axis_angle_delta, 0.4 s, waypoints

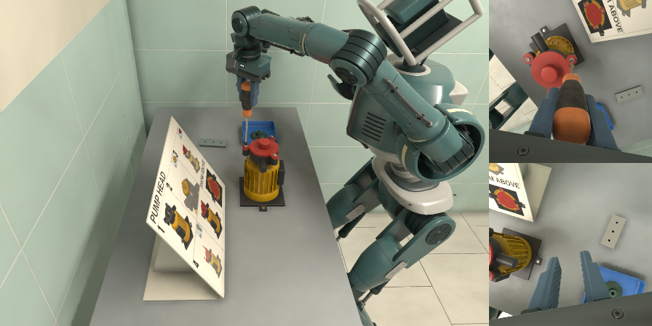R 404 -288 278, 39 15 -91, 35 -94 -1, 24. L 431 -86 335, -5 -6 -100, 62 -78 1, 29. Base. Camera 644 824 808, -18 -78 -59, -98 20 3

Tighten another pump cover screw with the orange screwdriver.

right position: 0.0 0.0 0.0
left position: 0.0 0.2 -0.6; rotation: 0.00 -0.01 -1.00 56.9; gripper: 0.0
